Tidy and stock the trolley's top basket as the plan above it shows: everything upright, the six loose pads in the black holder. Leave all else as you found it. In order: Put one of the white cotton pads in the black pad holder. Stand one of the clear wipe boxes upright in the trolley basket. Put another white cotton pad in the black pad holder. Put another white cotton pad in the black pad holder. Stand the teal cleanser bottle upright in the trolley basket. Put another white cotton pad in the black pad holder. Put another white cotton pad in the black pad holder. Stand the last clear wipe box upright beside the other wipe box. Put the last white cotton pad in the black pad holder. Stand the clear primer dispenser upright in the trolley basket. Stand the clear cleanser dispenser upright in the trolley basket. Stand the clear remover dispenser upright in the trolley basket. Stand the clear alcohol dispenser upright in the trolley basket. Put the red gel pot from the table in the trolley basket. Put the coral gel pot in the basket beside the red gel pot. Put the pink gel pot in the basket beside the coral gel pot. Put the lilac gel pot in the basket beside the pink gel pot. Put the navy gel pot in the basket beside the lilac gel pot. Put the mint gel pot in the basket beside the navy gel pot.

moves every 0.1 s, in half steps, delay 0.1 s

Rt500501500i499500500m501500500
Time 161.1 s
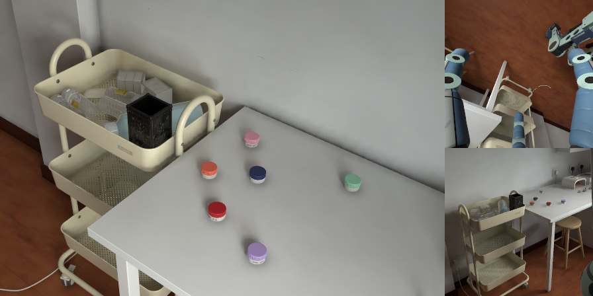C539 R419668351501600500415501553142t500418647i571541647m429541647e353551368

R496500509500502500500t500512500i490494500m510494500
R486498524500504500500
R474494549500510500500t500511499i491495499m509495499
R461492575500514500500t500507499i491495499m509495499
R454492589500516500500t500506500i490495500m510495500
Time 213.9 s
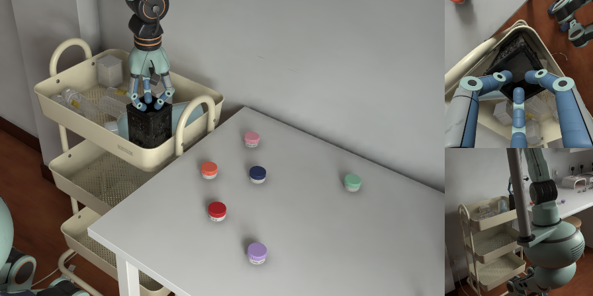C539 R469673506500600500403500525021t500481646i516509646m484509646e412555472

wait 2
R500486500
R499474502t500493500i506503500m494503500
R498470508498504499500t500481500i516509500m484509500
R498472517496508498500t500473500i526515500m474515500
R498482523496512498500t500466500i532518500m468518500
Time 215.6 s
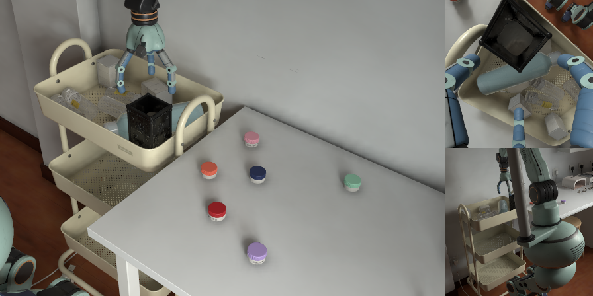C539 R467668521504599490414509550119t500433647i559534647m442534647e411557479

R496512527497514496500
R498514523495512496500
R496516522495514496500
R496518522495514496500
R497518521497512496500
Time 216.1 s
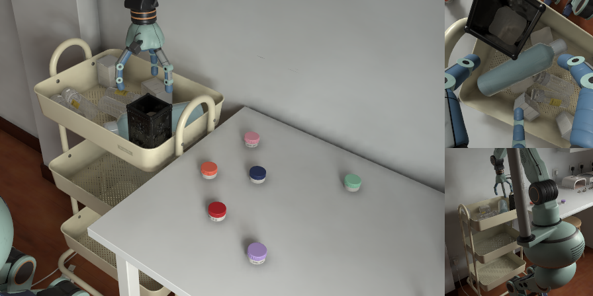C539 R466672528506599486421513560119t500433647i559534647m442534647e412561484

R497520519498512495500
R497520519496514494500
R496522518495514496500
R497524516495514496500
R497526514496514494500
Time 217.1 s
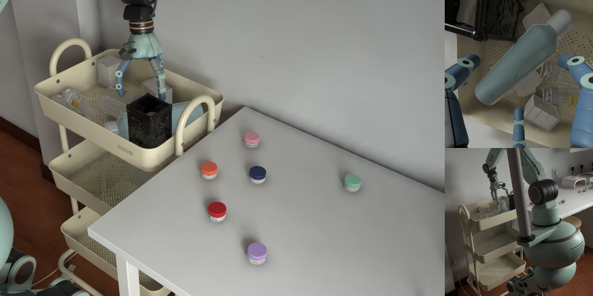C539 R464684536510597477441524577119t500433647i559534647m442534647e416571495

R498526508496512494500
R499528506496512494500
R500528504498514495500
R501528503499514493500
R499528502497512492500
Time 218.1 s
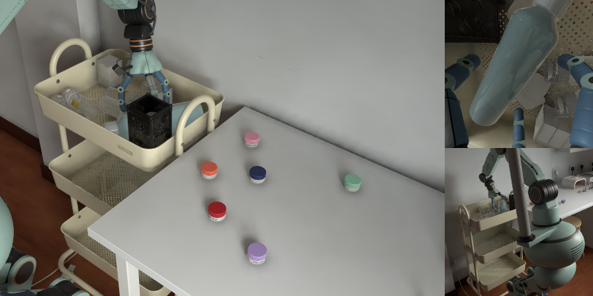C539 R464698538513594469463534586119t500433647i559534647m442534647e418582504

R500500500500500500500
R500500500
hold
R501506498
R503516495
R504530491
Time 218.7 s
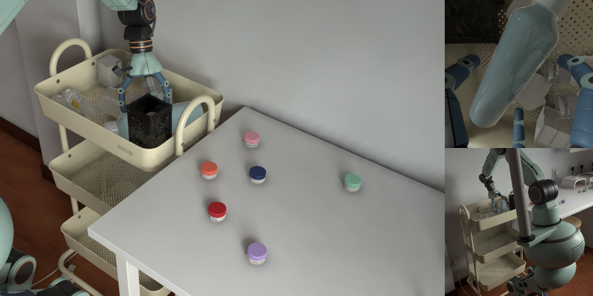C539 R464699538513594468463534587119t500433647i559534647m442534647e418582504

R504540487
R504540487
R505534489
R504524491
R503514495
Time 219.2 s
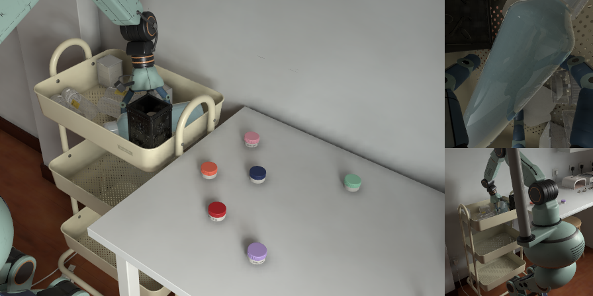C539 R465708535513594468463534587119t500433647i559533647m442534647e421587506

hold
hold
hold
Rt500512500i490495500m511494501
Rm511494500
Rt500510499i490495500m511494500
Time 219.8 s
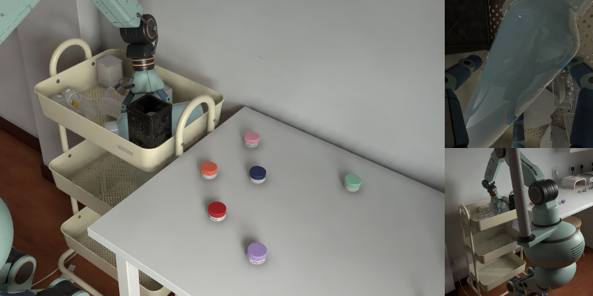C539 R466709534514594469463534587109t500438647i555531647m445531647e422587506

Rt500505500i490494500m511495500
Rt500492500i490494500m511494500
Ri490494500m511494500
Ri490493500m510493500
Ri491494500m510494500
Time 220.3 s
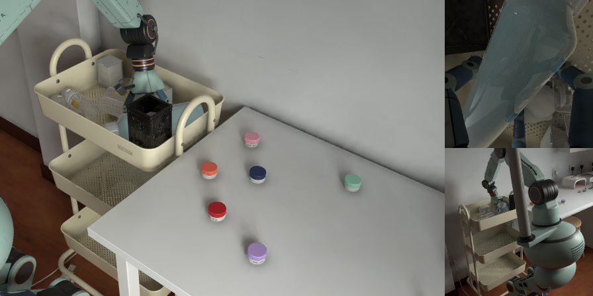C539 R466709534513594469463534587091t500436647i541524647m459524646e422587506

Rt500517499i488493497m512493498
Rt500531498i476486492m524486493
Rt500541494i467480485m533480485
Rt500538493i470478485m530478485
Rt500537492i475477486m525478486
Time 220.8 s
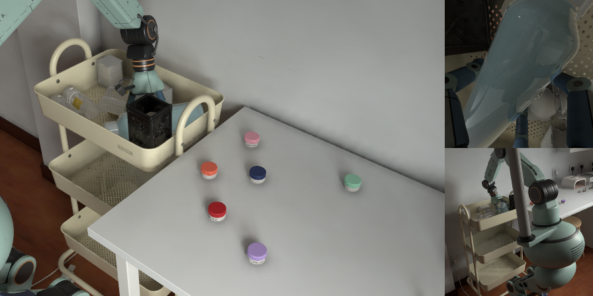C539 R466710534513594468463534587064t500444646i522523644m478523644e422588506

Rt500538493m520477488
Rt500537493i481477488
hold
hold
Rt500537492i481476487m519477487
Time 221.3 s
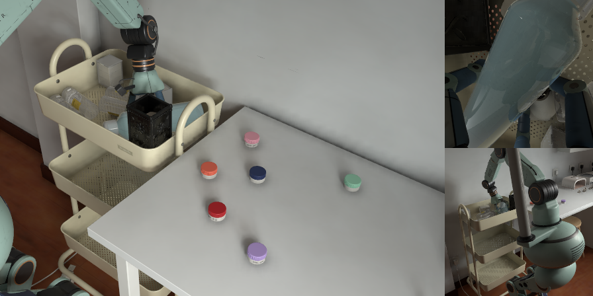C539 R466710534513594469463534587059t500446646i517523643m482523643e422588506

hold
R498494499
hold
hold
hold
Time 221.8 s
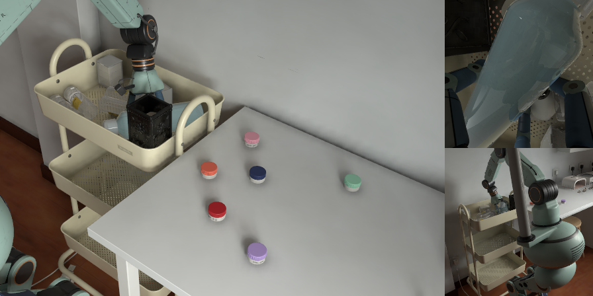C539 R466709534513594469463534587058t500446646i516523643m483523643e422587506

R500488500
R499476502
R499460502
R499444506
R499436511
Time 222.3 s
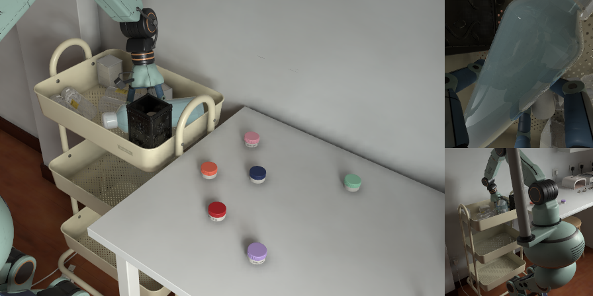C539 R465703534513594469463534587057t500446646i515523642m484523643e421585504

R499436515
R499438515
R498436517
R500436518
R501434516
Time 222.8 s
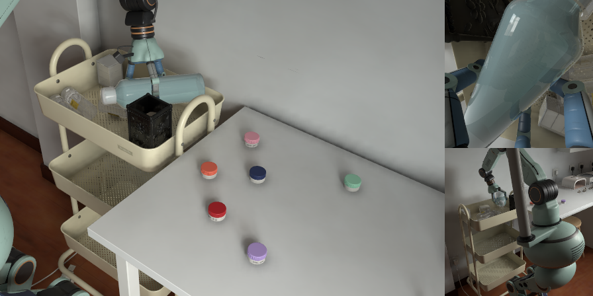C539 R465687538513594469463534587057t500446646i515523642m484523643e417577501

R503436517498498499500
R503438517499492497500
R506438516494478495500
R505438513485460490500
R506438516478444487500
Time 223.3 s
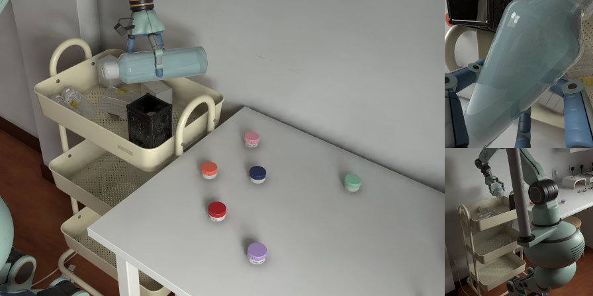C539 R467670542519592467454538580057t500446646i515523642m484523643e413573498

R505438518471436486500
R507438517466434488500
R510440516461436488500
R513442515457440488500
R515442514452442488500
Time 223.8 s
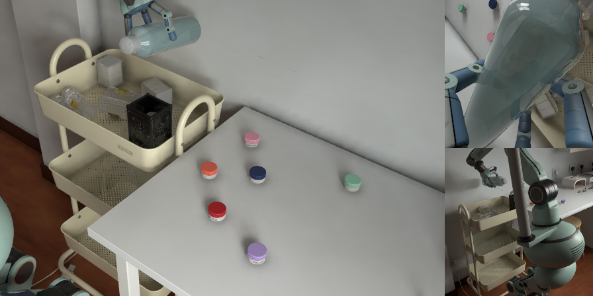C539 R470654547550577461426561527057t500446646i515523642m485524643e406569499

R518444513450446489500
R520444514445448489500t500537492m516475488
R525448512443454490500
R532456511440458491500
R542470505436462491500
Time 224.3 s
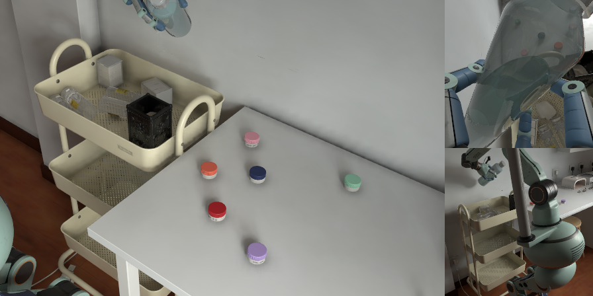C539 R477639550575551458434562458057t500446646i515523642m485524643e402570502

R547488500432466489500
R545514495429472490500
R538534490429476490500
R530548488433482492500i486476489m515475488
R522554486442486492500
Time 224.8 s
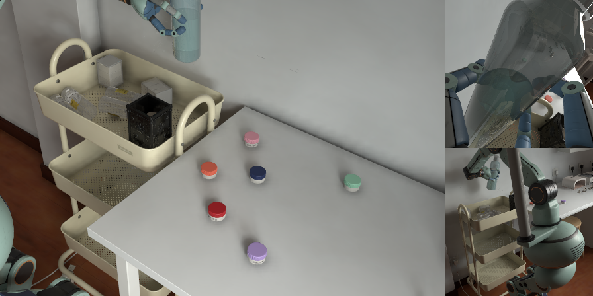C539 R489640549590516458456521413056t500446646i513523642m485523643e405579508

R519560485461492494500
R514560485481496497500t500536493i487477490m515477489
R511560486494498499500
R509558487
R507558486
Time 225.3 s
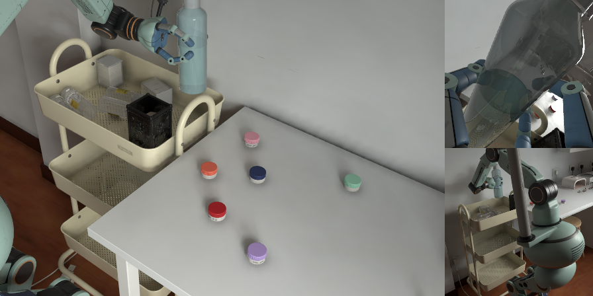C539 R493656545592502461461499408056t500446646i513523642m485523643e411591515

R507558486
R505560485
R504556487
R503544490t500535493m514478490
R501528494
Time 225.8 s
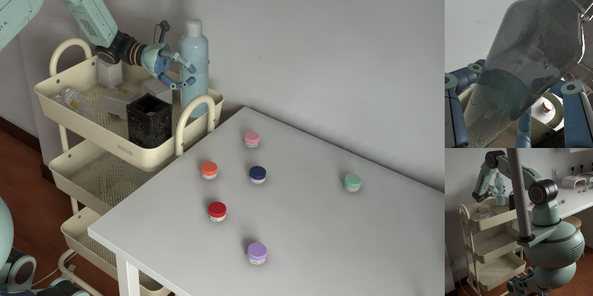C539 R495672542592502461461499408056t500446646i512523642m485523643e414601518

R500512496
Ri489478491m513478490
hold
hold
hold
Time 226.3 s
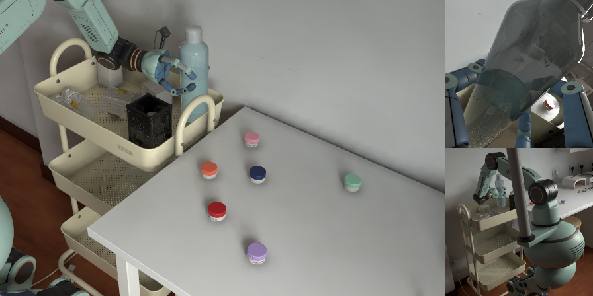C539 R495675541592502461461499408056t500446646i512523642m485523643e415604519

hold
R498500499
hold
hold
hold
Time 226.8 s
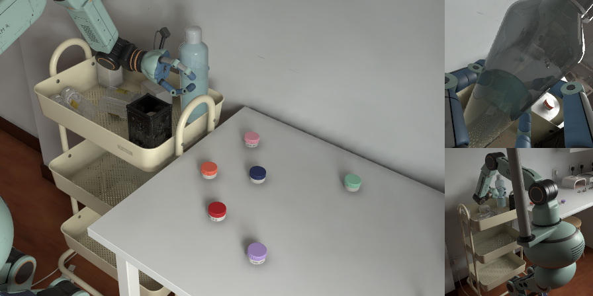C539 R495675541592502461461499408056t500446646i512523642m485523643e415604519

R505504503501500503500
R512514503502500505500
R516524503502500505500
R516528503499500506500
R510522503
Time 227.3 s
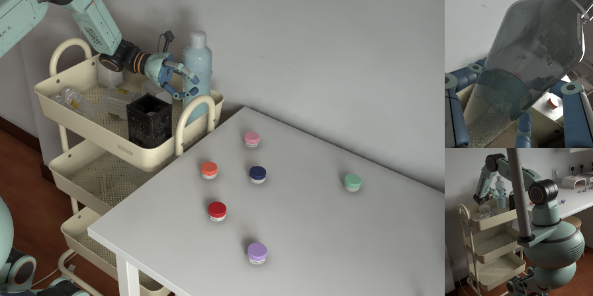C539 R497680542592505461461498408056t500446646i512523642m485523643e416606519

R504514502t500533494i489480492m514480491
R500510500t500524498i498486498m504486497
Rt500503502i521499505m480499505
Rt500489501i540510505m461510505
Rt500486500i544512502m456512502
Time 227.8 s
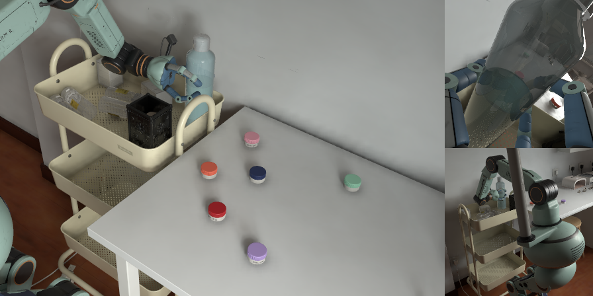C539 R498682542592506461461498408064t500444647i520525645m480525645e417609519

Rt500486499i538513497m462513497
Rt500495499i527508494m484504497
Ri506500499m497499499
Rt500502500i496497501m503497501
Ri491496502
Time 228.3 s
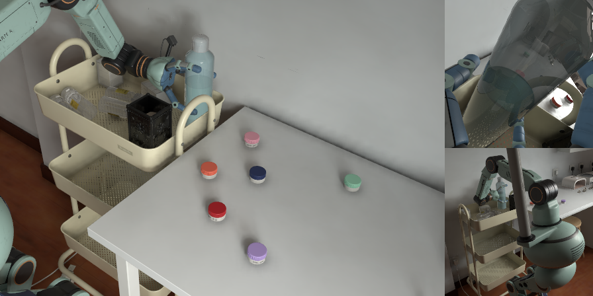C539 R498682542592506461461497408125t500432646i565537645m440535646e417609519

hold
hold
Rm501500500
hold
hold
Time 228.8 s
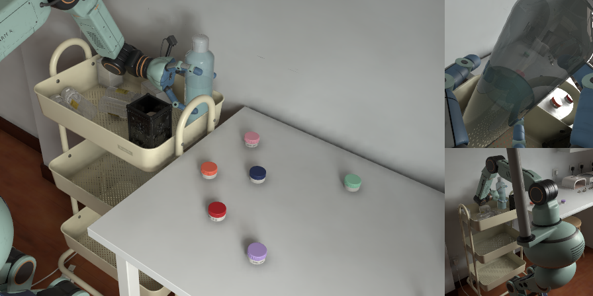C539 R498682542592506461461497408118t500433646i558534646m442534647e417609519

R489496504
R475492510
R455484518
R443480521
R440480522504502500500
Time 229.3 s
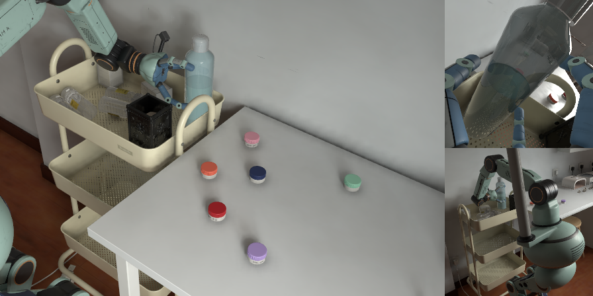C539 R491680545592506461461497408118t500433646i558534646m442534647e414607520

R447486517508502502500t500505500i494496500m505497500
R460496505519504503500t500512500i489493500m510494500
R471504495530506503500i489493500m510494500
R479508488536508504500t500508500i489493500m510494500
R481512484536510504500t500504500i489494500m510494500
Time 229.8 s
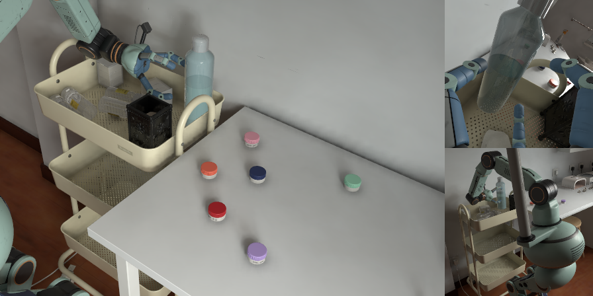C539 R480679546590515460458512410096t500444646i548527646m451528647e407601521

R483510485536510504500t500504500i489494500m510494500
R482510487536512504500t500506500i489494500m510494500
R483510485536514504500t500508500i490494500m510494500
R483512485536514504500t500511500i490494500m510494500
R483512485533514505500t500512500i490494500m510494500
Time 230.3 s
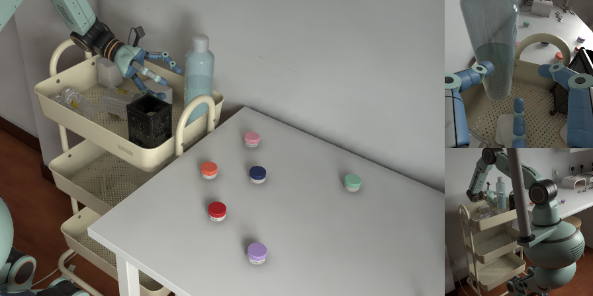C539 R475682542585532459449540424067t500453647i533519646m466520647e405594518

R482512487531516504500t500512500i490495500m511494500
R483510485531518504500t500512500i496498500m505497500
R483510485533518505500t500512500i496498500m505497500
R483510485533518505500t500503499i496498499m505497498
R483512485531520504500t500509497i484491494m516490494
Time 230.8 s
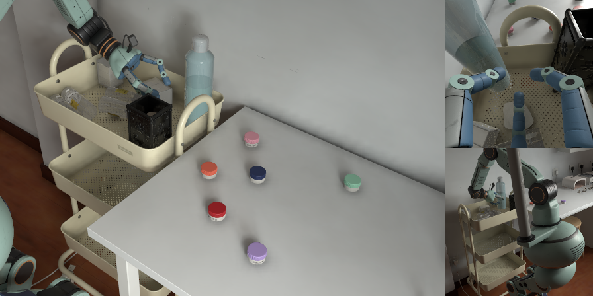C539 R470686539578548459437558448039t500471647i523513646m477514647e405587515

R482512487530522503500t500504499i496498499m504497499
R482512487530524503500t500513496i489493494m512493494
R483510485530524503500t500498501i504502502m496503502
R481512484530524503500t500498502i508504503m493505503
R481512484529526505500t500495503
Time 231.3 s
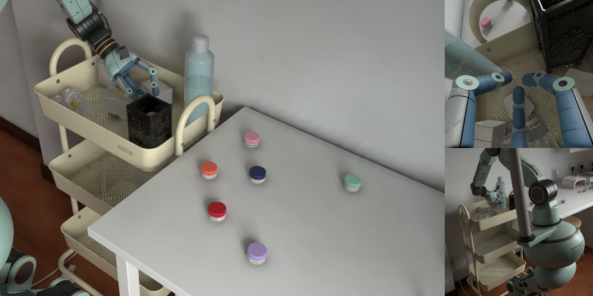C539 R464689535568561459428566480020t500478644i513508643m486508643e405582511

R483512485526526506500m494503502
R485512486524526505500
R483510485525528503500
R483510485524530505500
R483512485522530504500
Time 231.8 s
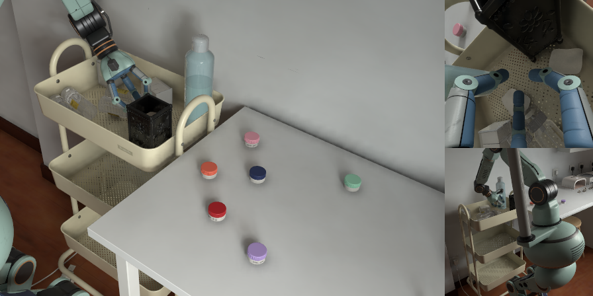C539 R459693531555574460425564515034t500475647i522512646m479512646e406578507

R485512486521530503500
R483512485520530505500
R483512485520530505500
R483512485518532504500
R483512485517532506500
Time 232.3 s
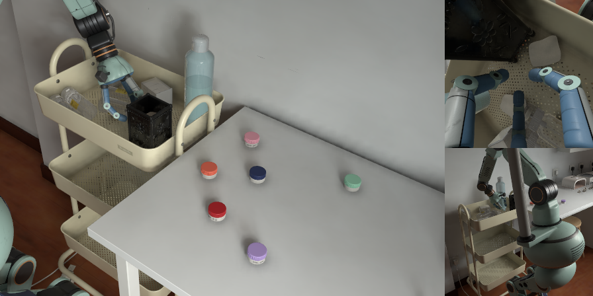C539 R454696527541583462432555548034t500475647i522512646m478512646e407575504

R483512485517534506500
R483512485515534505500
R485512486514534507500
R483512485513534506500
R485512486511534505500
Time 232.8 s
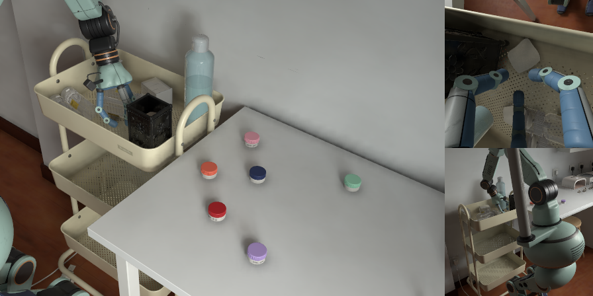C539 R449700523524590464449543575034t500475647i522512646m478512646e409573501

R487508489509526504500
R492506494505516503500
R495502496501508503500
hold
R500500500500500500500
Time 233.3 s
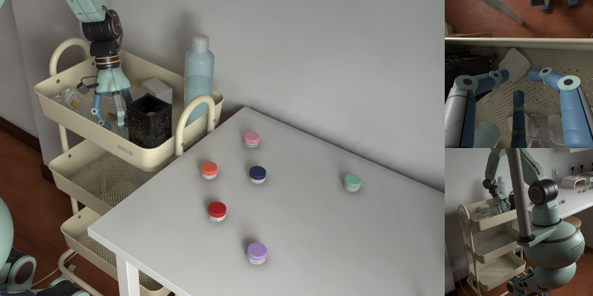C539 R446702521515593466462538585034t500475647i522512646m478512646e411572500

hold
hold
R504506495
R508514493
R512526488
R514534485
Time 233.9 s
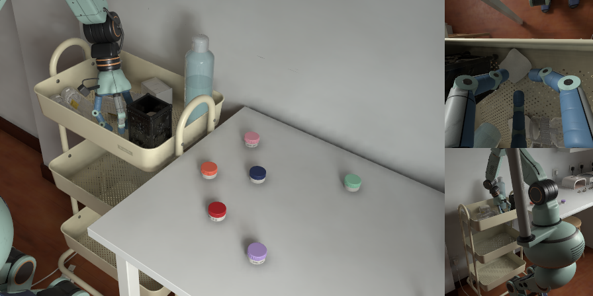C539 R447703520515593466462538584034t500475647i522512646m478512646e412573500

R511534486
R508528488
R504520493
R502512496
hold
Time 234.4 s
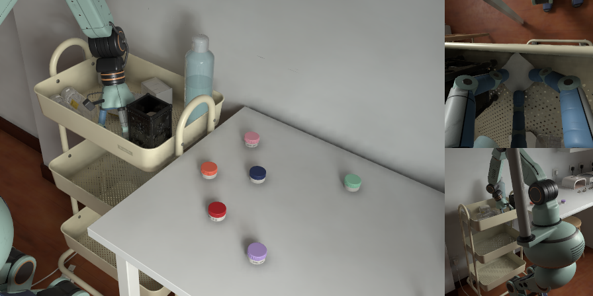C539 R450711517515593466462538584033t500475647i522512646m479512646e416578502

Ri500501501
Rt500505500i497500501m503500501
hold
Rt500505500i497500501m503499501
Rt500505500i497499501m503499501
Rt500505500i496499501m504499501
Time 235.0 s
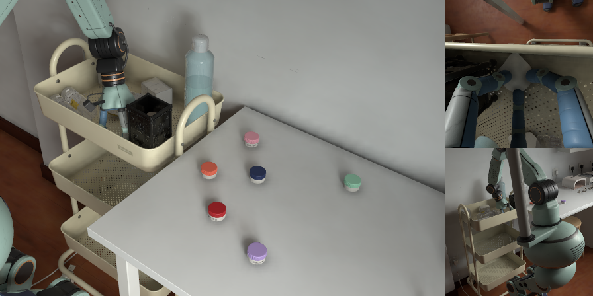C539 R450711517516593466462538585025t500480647i518509646m482509646e416578502

Rt500505500i496499501m504499501
Rt500505500i496499500m504499500
Rt500505500i496499500m505498500
Rt500505500i496499500m505498500
Rt500505500i496499500
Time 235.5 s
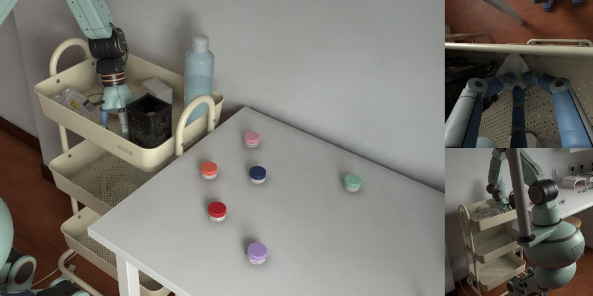C539 R450711517516593466462538585011t500487647i513506646m488506646e416578502

Rt500505500i496499500m504498500
Rt500505499i496499500m504498500
Rt500506499i496498500m505498500
Rt500507499i495498500m506498500
Rt500502499i494498500m501500499
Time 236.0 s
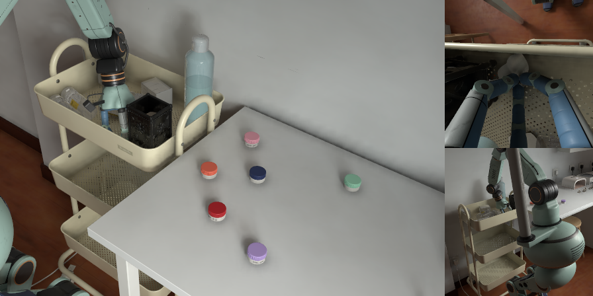C539 R450711517516593466462538585003t500492648i510504647m491504648e416578502

Ri493497499
Rt500507497i494498497m507497497
Rt500511495i491496494m512494494
Rt500514494i487494492m517492492
Ri487494491m517492491
R498502499i487494492
R497496501m516492491
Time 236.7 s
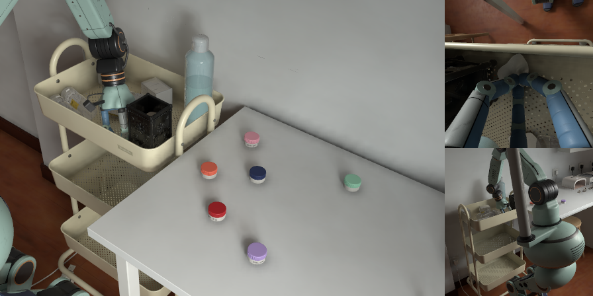C539 R450711517516593466462538585001t500493648i508503647m491504648e416578502

R497484505
R494468513
R492458516
R493462514
R496476509
